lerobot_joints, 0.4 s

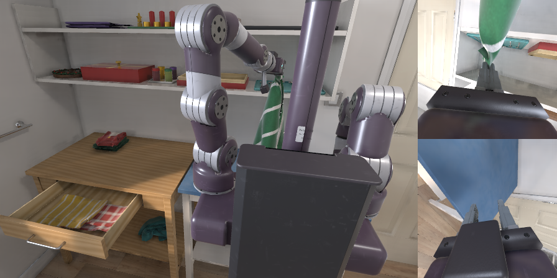R joints 8 17 83 91 0 -63 -90, 422 -242 908, 78 -12 -61, 61 -8 79, 47. L joints -24 -19 2 129 2 -3 -1, 446 20 1402, 87 -38 -33, 40 92 -2, 3. Torso joints 807. Base. Camera -503 79 1537, 89 20 -42, 22 -98 1
{"right_j1.pos": 8.0, "right_j2.pos": 17.2, "right_j3.pos": 82.9, "right_j4.pos": 90.7, "right_j5.pos": 0.4, "right_j6.pos": -63.4, "right_j7.pos": -90.4, "right_grip.pos": 50, "left_j1.pos": -23.9, "left_j2.pos": -19.2, "left_j3.pos": 2.0, "left_j4.pos": 128.5, "left_j5.pos": 2.1, "left_j6.pos": -2.8, "left_j7.pos": -1.0, "left_grip.pos": 3, "t1.pos": 807.4, "forward.pos": 0.0, "left.pos": 0.0, "turn_left.pos": 0.0}

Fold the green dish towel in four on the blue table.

{"right_j1.pos": 8.0, "right_j2.pos": 17.7, "right_j3.pos": 82.6, "right_j4.pos": 90.0, "right_j5.pos": 0.4, "right_j6.pos": -62.8, "right_j7.pos": -90.4, "right_grip.pos": 50, "left_j1.pos": -23.7, "left_j2.pos": -18.4, "left_j3.pos": 2.2, "left_j4.pos": 127.9, "left_j5.pos": 0.2, "left_j6.pos": -3.1, "left_j7.pos": 0.9, "left_grip.pos": 0, "t1.pos": 807.4, "forward.pos": -86.2, "left.pos": 21.6, "turn_left.pos": -0.3}
